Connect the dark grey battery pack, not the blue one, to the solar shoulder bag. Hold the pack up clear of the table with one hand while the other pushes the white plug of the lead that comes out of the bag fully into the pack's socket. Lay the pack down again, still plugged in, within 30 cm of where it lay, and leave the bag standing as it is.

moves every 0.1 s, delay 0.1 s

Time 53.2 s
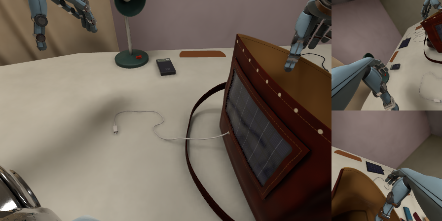C543 R573548350500600500558500581108t516523626i525655627m507655627r489656622l472656603e597506257 L442543364501600500442500419108t516477626i525345627m507345627r489344622l472344603e395558300

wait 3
Lt500501500i500498499m500499500
Lt500505498i500493496m500495497r500497499l500499499
R500500500 Lt500510496i500488493m500490494r500493496l500496496
Lt500512493i500488492m500488492r500488493l500493493
Li500492494m500490493r500489492l501494494
Li500496497m500494496r500492494l499491490
L501499499r500496497
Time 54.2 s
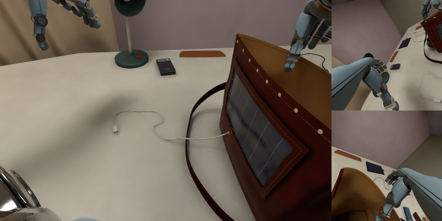C543 R573548350500600500558500581108t516523626i525655627m507655627r489656622l472656603e597506257 L442543364501600500442500419108t518472626i525331619m507332620r489333616l472339598e395558300

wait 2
Lt500501499
hold
L500500500
L502503503500499500500
L504507506500498499500
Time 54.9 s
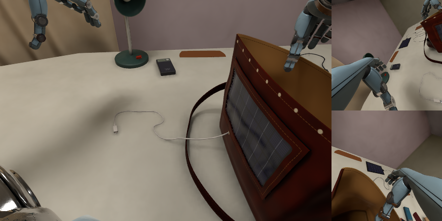C543 R573548350500600500558500581108t516523626i525655627m507655627r489656622l472656603e597506257 L442543364501600500442500418108t516491619i525330618m507330618r488329613l472334592e395558300

L508513512500496499500
L512519518500494499500
L515524524500492499500
L518529528500490499500
L520532530501490499500
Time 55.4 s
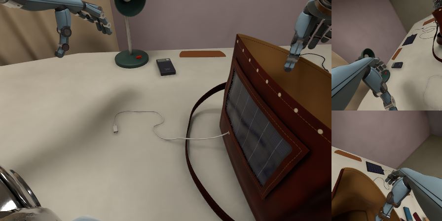C543 R573548350500600500558500581108t516523626i525655627m507655627r489656622l472656603e597506257 L448553374502600499452500412108t516491619i525330618m507330618r488329613l472334592e396560300

L520533531501490499500
L520533532501489498500
L521533533501489498500
L522533533501489498500
L522531533501489498500
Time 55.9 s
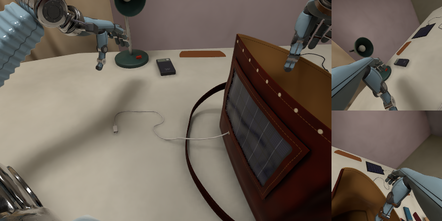C543 R573548350500600500558500581108t516523626i525655627m507655627r489656622l472656603e597506257 L459572392504600499471500404108t516491619i525330618m507330618r488329613l472334592e400562306

L523528534501489499500
L526525535501489499500
L528521536501489498500
L530518537501489498500
L531514538501489498500
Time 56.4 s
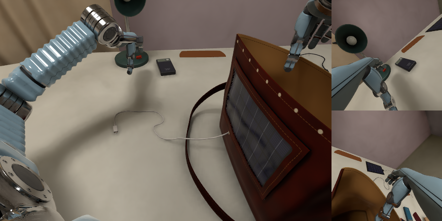C543 R573548350500600500558500581108t516523626i525655627m507655627r489656622l472656603e597506257 L473586411507600500491500400108t516491619i525330618m507330618r488329613l472334592e414564320

L532511538501489498500
L533510538501489499500
L533511538501489499500
L532512537501490499500
L530513534502491499500
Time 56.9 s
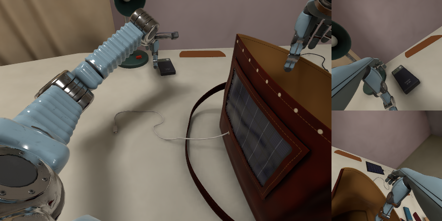C543 R573548350500600500558500581108t516523626i525655627m507655627r489656622l472656603e596506257 L490594432510600500512499401108t516491619i525330618m507330618r488329613l472334592e443567334

L525515527502493499500
L519517519501495500500
R500499499 L512516512
L508513507
L504507503
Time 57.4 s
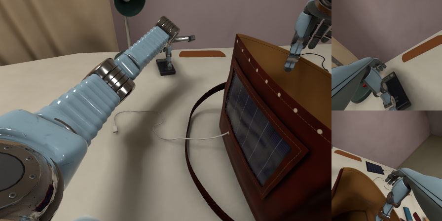C543 R574548350500600500558500581108t516523626i525655627m507655627r489656622l472656603e596506257 L501603444510600501521499402108t516491619i525330618m507330618r488329613l472334592e467563339

hold
hold
R500500499 L497501497501500499500
L495502494
L496505495
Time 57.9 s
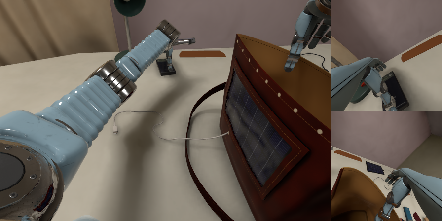C543 R574548350500600500558500581108t516523626i525655627m507655627r489656622l472656603e596506257 L501604444511599503521500402108t516491619i525330618m507330618r488329613l472334592e468564339

L498509497
L500510498
L500507500
L500505500
L500504499
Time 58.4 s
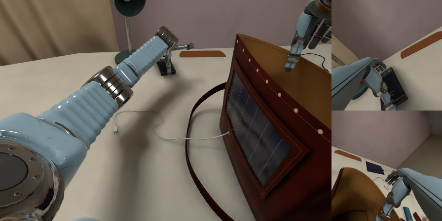C543 R574548350500600500558500581108t516523626i525655627m507655627r489656622l472656603e597506256 L500608443511599503521500402108t516491619i525330618m507330618r488329613l472334592e466567337

hold
hold
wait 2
L500500500t500493504i500505504m500505504r500505504l500505505
hold
Lt500493504i500505504m500505504r500505504l500505505
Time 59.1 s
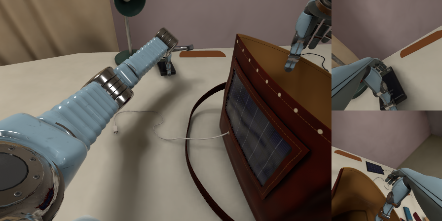C543 R574548350500600500558500581108t516523626i525655627m507655627r489656622l472656603e597506256 L500609443511599502521500402108t516487621i525332620m507332620r489332615l472337596e466567337

Lt500495503i500506503m500506503r500505503l500506506
Li500506503m500506503r500505503l500505505
Li500501500m500506503r500505503l500504504
Lt500500499i500501500m500500499r500505503l499497497
Lt500496500i500502501m500500499r500501500
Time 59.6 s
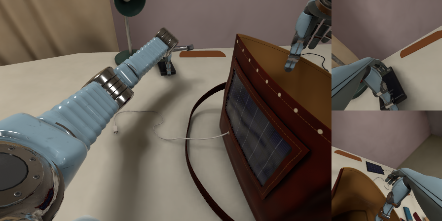C543 R574548350500600500558500581108t516523626i525655627m507655627r489656622l472656603e597506256 L500609443511599503521500402108t516483625i525338623m507339624r489339620l473347606e466567337

Lt500492502i500506503m500501500r500501500
Lm500502501
Lm500503501l500497498
Lt500494502i499506503m500504501
hold
hold
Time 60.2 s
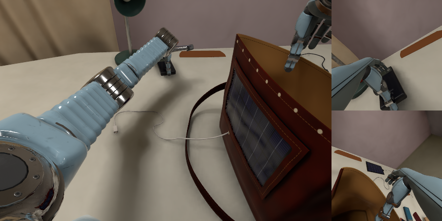C543 R574548350500600500558500581108t516523626i525655627m507655627r489656622l472656603e597506257 L500609443511599502521500402108t516480625i525338623m507338623r489338619l472344603e466567337

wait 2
L500499500
L500494499
L500489497501498500500
L498489491501494500500
L496492485500490500500
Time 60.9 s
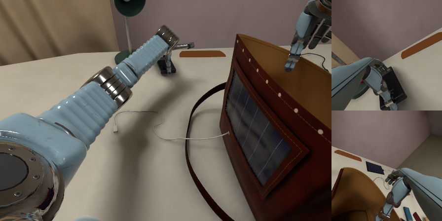C543 R574548350500600500558500581108t516523626i525655627m507655627r489656622l472656603e597506256 L500606442511599503523501403108t516480625i525338624m506338623r488338619l472343602e466567337

L494497479499486500500
L493499475500484500500
L493500473500483500500
L493499472499482500500
L493500472499481500500
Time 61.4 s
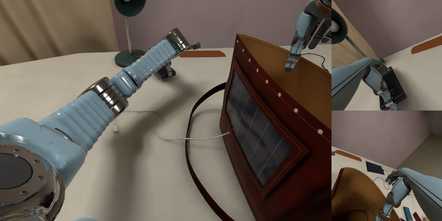C543 R574548350500600500558500581108t516523626i525655627m507655627r489656622l472656603e597506256 L497605429510599507550501413108t516480625i525338624m506338623r488338619l472343602e463573335

L493500472499481500500
L493500472499482500500e506503499
L493500472499482501500
L493500473499482501500
L494500474499483500500
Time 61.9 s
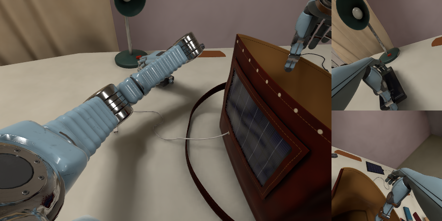C543 R574548350500600500558500581108t516523626i525655627m507655627r489656622l472656603e597506257 L493605414507599509577501436108t516480625i525338624m506338623r488338619l472343602e465576333

L495500479499486500500
L499498486500490500500e523515489
L498502488499492500500e534526480
L496510489498493501500e524520483
L497511493499496501500t499494502i501506503e511510491
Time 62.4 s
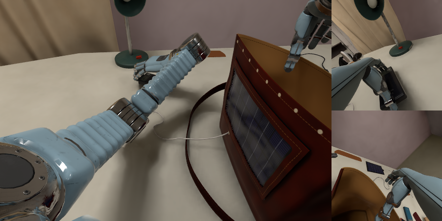C543 R574548350500600500558500581108t516523626i525655627m507655627r489656622l472656603e596506257 L490606405506599510589499454108t516480625i525338624m506338623r488338619l472343602e475583328

L498508497
L499506499
L500502500
hold
hold
R500498500 L500501500
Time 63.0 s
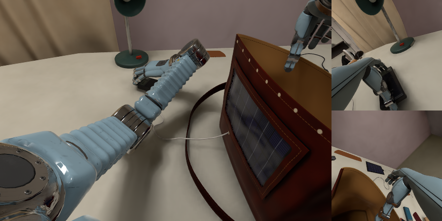C543 R574548350500600500558500581108t516523626i525655627m507655627r489656622l472656603e597506257 L490609404505599510590500456108t516479625i525338624m507338623r489338619l472343602e478586326

R500494499e499496500 Le501497498
R499490499e499491499 Le501492497
R499486499e498488499 Le501488495
R500484500e498486499 Le501487495
R500484500e498484498 Le501486495
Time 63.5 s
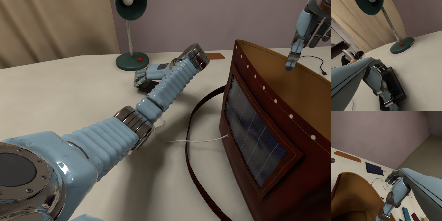C543 R574547350500600500558500581108t516523626i525655627m507655627r489656622l472656603e597507257 L490614405505599510590500456108t516479625i525338624m507338623r489338619l472343602e479588325

R500486500e498485498 Le501486496
R500488500e499488499 L500500499e501489497
R500493500e499493499 Le501493498
hold
hold
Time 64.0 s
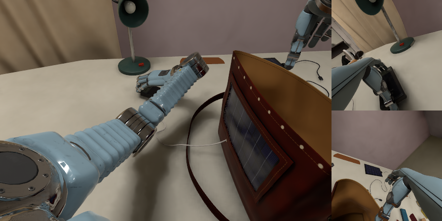C543 R575548352500600500558500581108t516523626i525655627m507655627r489656622l472656603e597507258 L491621407505599510590500456108t516479625i525338624m507338623r489338619l472343602e480588325

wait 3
Li499506503m500505502r500503501
hold
hold
Lt500496501i500505502m500504501
Lt500498501i500502501m500502501r500501501
Lt500500499i500499499m500499499r500499500
Lt500502498i500497498m500497498r500497498l500498498
Lt500503498i500495497m500495497r500495496l500496496
Lt500509496i500492495m500493495r500494496l500491490
Lt500510495i500494496r500494495l500492491
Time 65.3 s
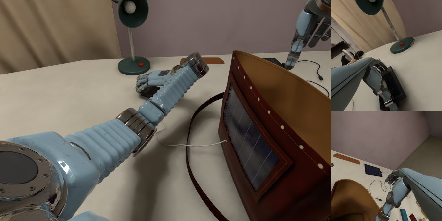C543 R575548352500600500558500581108t516523626i525655627m507655627r489656622l472656603e597507258 L491621407505599509590500456108t516482623i525335622m507335621r488335617l472341600e480588325

Li500497497r500496497
Lt501503498
Li500501500l500499499
hold
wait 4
L500494500
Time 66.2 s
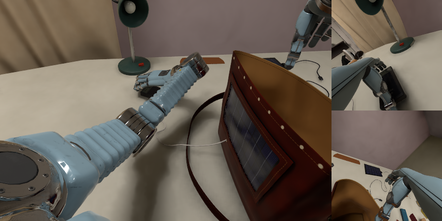C543 R575548352500600500558500581108t516523626i525655627m507655627r489656622l472656603e597507258 L491621407505599510590500456108t517491619i525330618m507329617r488329613l472333591e480588324

L500488500
L500480500500501500500
L499475500500503500500
L498481500501508499500
L496492500501514498500
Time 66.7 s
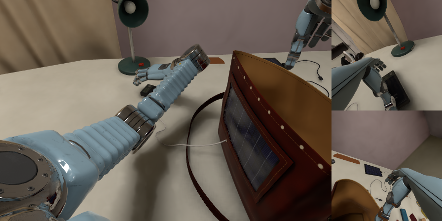C543 R575548352500600500558500581108t516523626i525655627m507655627r489656622l472656603e597507258 L491613407505599510589500454108t517491619i525330618m507329617r488329613l472333591e479586326

L496499501501517497500
L496500501502518497500
L497500500502518498500
L497500500501517498500
L497500501501517497500
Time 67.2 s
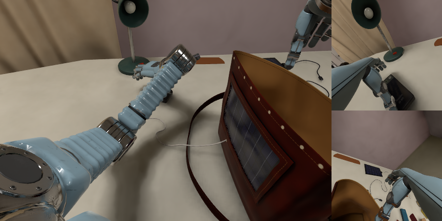C543 R575548352500600500558500581108t516523626i525655627m507655627r489656622l472656603e597507258 L490611407512599510570498429108t517491619i525330618m507329617r488329613l472333591e466594322

L496500502502518497500
L496500501502518497500e471504492
L496500501501517497500
L496500501501517497500
L497500501501518497500
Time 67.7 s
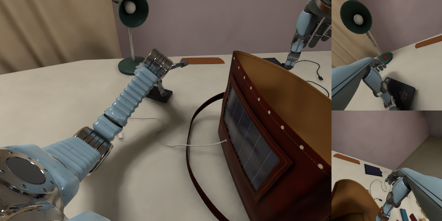C543 R575548352500600500558500581108t516523626i525655627m507655627r489656622l472656603e597507258 L489611408520598506542497409108t517491619i525330618m507329617r488329613l472333591e451597317

L497500501502518497500
L497500502502517497500
L496500502501517497500
L496500501501517497500
L497500501502517497500
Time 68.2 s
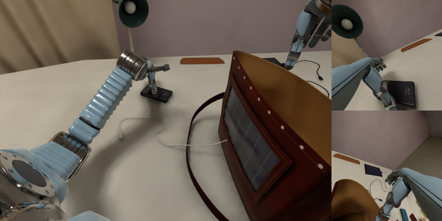C543 R575548352500600500558500581108t516523626i525655627m507655627r489656622l472656603e597507258 L487611409526596500508498400108t517491619i525330618m507329617r488329613l472333591e438596313

L497500502501517497500
L496500502501518497500
L497501502501518497500
L497500502501517497500
L497500501502516498500
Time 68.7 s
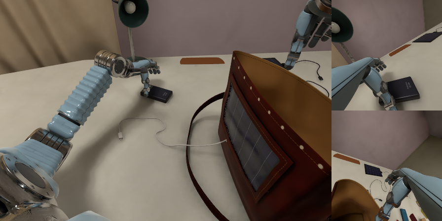C543 R575548352500600500558500581108t516523626i525655627m507655627r489656622l472656603e597507258 L486611409530595493474501404108t517491619i525330618m507329617r488329613l472333591e429591313

L497500501502514498500
L498500501501512498500
L499500501500509498500
L499499501500506499500
hold
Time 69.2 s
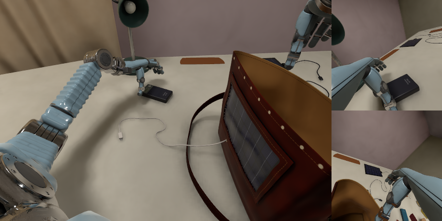C543 R575548352500600500558500581108t516523626i525655627m507655627r489656622l472656603e597507258 L485611410532594487450505413108t517491619i525330618m507329617r488329613l472333591e427587315

hold
L500500499500500500500
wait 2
Lt500499501i500501501m500501501
Lt499497503i500506504m500504503r500502501
Lt499492505i500511507m500509506r500506504l500503503
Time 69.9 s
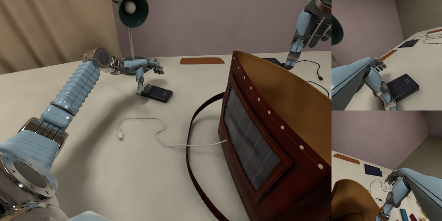C543 R575548352500600500558500581108t516523626i525655627m507655627r489656622l472656603e597507258 L484611410532594486448505415108t517491619i525330618m507330618r488329613l472333591e428587316

Lt500490506i500513508m500513508r500511507l500506508
Lt500490504m500511507r500512508l499505507
Li500505503m500507504r500509506l500508509
Lt500497501
L500499500r500502501
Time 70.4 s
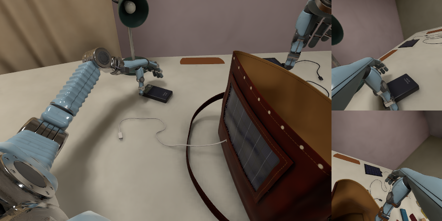C543 R575548352500600500558500581108t516523626i525655627m507655627r489656622l472656603e597507258 L484611410532594486448505415108t516479626i525345627m507344627r489343622l472342601e428587316

hold
hold
hold
hold
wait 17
L500500499t500496501i500507500m500507500r500507500l500504502
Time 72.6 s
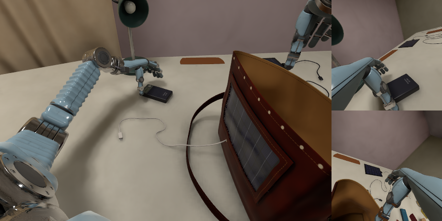C543 R575548352500600500558500581108t516523626i525655627m507655627r489656622l472656603e597507258 L484611410532594486448505415108t516478626i525345627m507344627r489344623l472345604e428587316

L500502499t500489500i500511500m500511500r500511500
L499504499500501500500t500488503i500501501m500500501r500505500l500501501
L499505499t500487502i500500502m500497501
L500505499t500501500i500503500m500504500r500502500l499501497
L500506499t500502499i500503499m500504499l500503499
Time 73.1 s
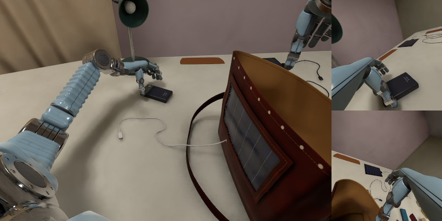C543 R575548352500600500558500581108t516523626i525655627m507655627r489656622l472656603e597507258 L484613410531594486447505415098t516464629i525350629m507348628r489351623l472348607e428587316

L500506499t500502497i500502498m500504499
L500505500t500498500i500501500
L500505500t500492502i500505502m500503501
L500505499t500499499i500501500m500501500
L500505499t500497500i500503500m500503500
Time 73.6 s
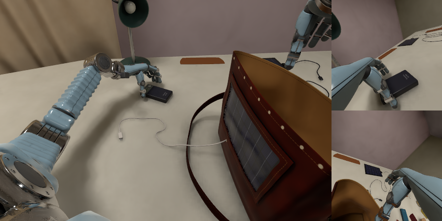C543 R575548352500600500558500581108t516523626i525655627m507655627r489656622l472656603e597507258 L484616410531594486447505415091t516464629i525357629m506355627r489355622l473352606e428588315

L500505500t500505499i500499499m500501500
L500505500t500502499
L500505499t500502498
L500505499
L500505500
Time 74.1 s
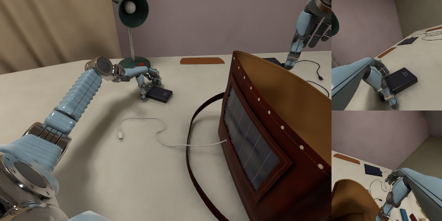C543 R575548352500600500558500581108t516523626i525655627m507655627r489656622l472656603e597507258 L484619410531594486447505415094t516467627i525356628m506356627r489355622l473352606e429589315

L500505500
L500505499
L500505499
L500507499500500500500
L500500500
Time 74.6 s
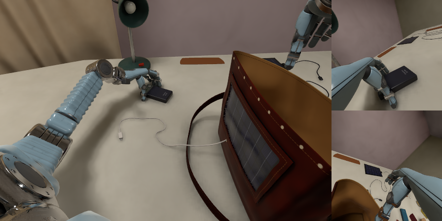C543 R575548352500600500558500581108t516523626i525655627m507655627r489656622l472656603e597507258 L484621410532594487447506415093t516466627i525356628m507356627r489355622l473352606e429590314

hold
hold
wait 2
Lr500501500
Rt500503500i500497500m500497500r500497500l500498502 L500500499t500498500i500503500m500503500r500504500l500503500
Rt500505500i500495500m500495500r500495500l500497502 Lt500496500i500504500m500505500r500505500l500505500
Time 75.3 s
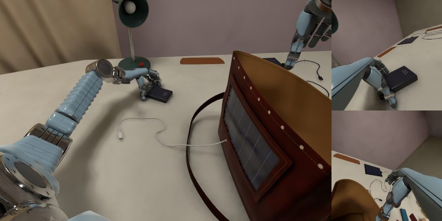C543 R575548352500600500558500581108t516523626i525655627m507655627r489656622l472656603e597507258 L484621410532594486447505415093t516466627i525356628m507356628r489355622l473352606e429590314

Rt500505500i500495500m500495500r500495500l500497502 Li500505500r500506500l500505500
Rt500503501i500498501m500499501 Lt500495501i500505500m500505500r500506500l500504500
Rt500501500i500499500m500499500 Lt500495501i500505500m500505500r500506500l500504500
Rl501498502 Lt500495501i500505500m500505500r500506501l500504500
Lt500496500i500505500m500505500r500506501l500504500
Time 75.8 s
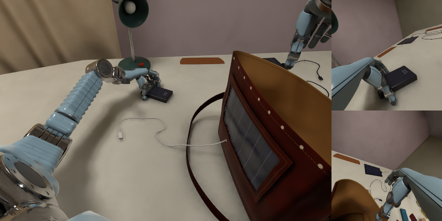C543 R575548352500600500558500581105t516529627i525649628m506650628r489650622l472652606e597507258 L484621410532594486447505415080t516460628i525364627m506364627r489363622l473360607e429590314

Rl501499501 Lt500501500i500499500m500505500r500506501l500504500
Rl500501499 Li500499500m500505500l500504500
L500500499t500495501i500504501m500501500r500504500l500504499
Lt500488501i499509501m500502500
Lt500481501i499513501m500504500
Li499512500m500506500r500503501
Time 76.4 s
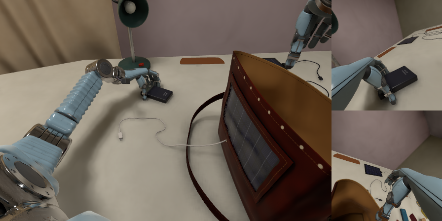C543 R575548352500600500558500581104t516529626i525649628m506650627r489650622l473652606e597507258 L484621410532594487447506415074t516458628i525366628m506367627r489369622l473368606e429590314

Lt500485501i499514500m500508500l500502500
Lt501486500
hold
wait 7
L500497499
L499493497
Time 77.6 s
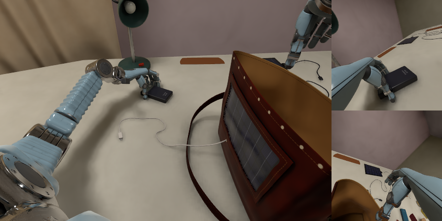C543 R575548352500600500558500581104t516529626i525649628m506650627r489650622l473652606e597507258 L484621410531594486447505415070t516454628i524366628m506368628r489369622l473370606e429590314

L497486496
R500499499 L496480494
R500494499 L494474491500502499500
R500488499 L492470487500504499500
R498480499 L490466483500507500500
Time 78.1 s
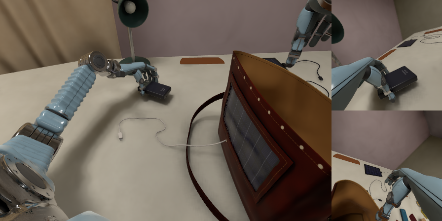C543 R575546352500600500558500581104t516529626i525649628m506650627r489650622l473652606e596506258 L482611406532594486446506416070t516454628i524366628m506368628r489369623l473370606e425588313

R494474500501501501500 L489463478500510500500
R479476502503502502500 L490460475500513500500
R463483504506502503500 L493459474499515500500
R454491505507503505500 L502458474499514500500
R451496505507504505500 L511458475500513500500
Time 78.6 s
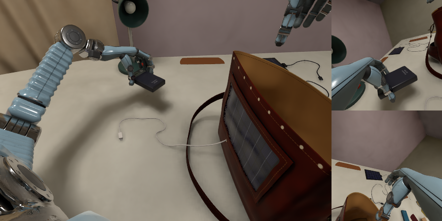C543 R563536354496600506561498579104t516529626i525649628m506650627r489650622l473652606e591501260 L477590393528594480429506430070t516454628i524366628m506368628r489369623l473370606e416580313

R450498505508504505500 L519460477500513500500
R449499505508504506500 L523462479499511499500
R450501505508503506500 L523467482499509499500
R451504505508503505500 L521472484500508500500
R452511505507503505500 L517476486500507500500
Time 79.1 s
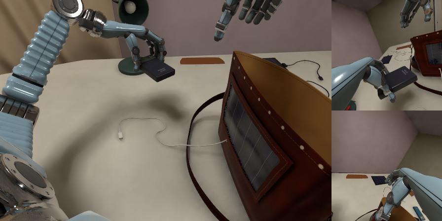C543 R535535357487597522567493574104t516529626i525649628m506650627r489650622l473652606e576499270 L487570381523594474416505446070t516454628i524366628m506368628r489369623l473370606e417571319

R454519505507503505500 L514480489500505499500
R459527505506503505500 L510486493500503499500
R464532503505503504500 L507490495500503500500
R470530502505502503500 L504494497
R476525502504501503500
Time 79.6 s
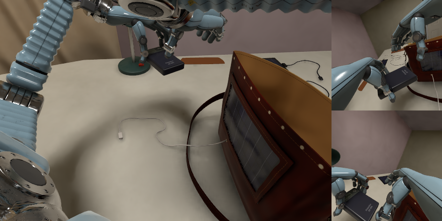C543 R511548361481592533572490568104t516529626i525649628m506650627r489650622l473652606e559505280 L493562377520594473412505453070t516454628i524366628m506368628r489369623l473370606e419566323

R483518501503501502500 L501499499500500499500
R488512501502501502500
R494507500
L500499499
hold
